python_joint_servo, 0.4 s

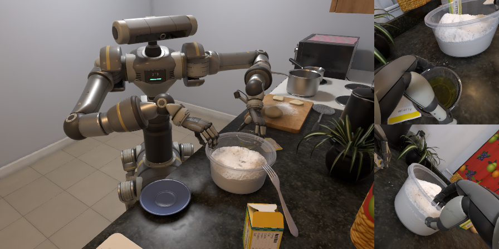R joints 89 21 -71 112 -139 54 -143, 592 147 100, 24 35 -91, 52 74 42, 23, tips 13 21 104, 18 57 105, 3 56 105, -10 57 102, -23 58 92. L joints 111 106 -102 137 64 -41 63, 481 329 41, 10 -41 -91, -97 -24 0, 81, tips 12 17 100, 18 -92 103, 3 -92 104, -10 -93 101, -23 -84 88. Torso joints 186. Camera 1284 -50 551, -87 15 -47, 18 98 -1
right.servo_j([1.551, 0.361, -1.247, 1.949, -2.433, 0.934, -2.499])
right.gripper.move(0.023)
right.move_thumb(0.013, 0.021, 0.104)
right.move_index(0.018, 0.057, 0.105)
right.move_middle(0.003, 0.056, 0.105)
right.move_ring(-0.010, 0.057, 0.102)
right.move_little(-0.023, 0.058, 0.092)
left.servo_j([1.936, 1.849, -1.782, 2.389, 1.121, -0.709, 1.092])
left.gripper.move(0.081)
left.move_thumb(0.012, 0.017, 0.100)
left.move_index(0.018, -0.092, 0.103)
left.move_middle(0.003, -0.092, 0.104)
left.move_ring(-0.010, -0.093, 0.101)
left.move_little(-0.023, -0.084, 0.088)
torso.move(0.186)

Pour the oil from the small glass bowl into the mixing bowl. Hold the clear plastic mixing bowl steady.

right.servo_j([1.551, 0.361, -1.247, 1.950, -2.433, 0.934, -2.498])
right.gripper.move(0.012)
right.move_thumb(0.013, 0.027, 0.104)
right.move_index(0.019, 0.055, 0.105)
right.move_middle(0.003, 0.048, 0.105)
right.move_ring(-0.010, 0.056, 0.102)
left.servo_j([1.936, 1.849, -1.782, 2.390, 1.120, -0.710, 1.093])
left.gripper.move(0.075)
left.move_thumb(0.012, 0.013, 0.102)
left.move_index(0.018, -0.091, 0.103)
left.move_middle(0.003, -0.084, 0.105)
left.move_ring(-0.010, -0.084, 0.102)
left.move_little(-0.023, -0.079, 0.090)
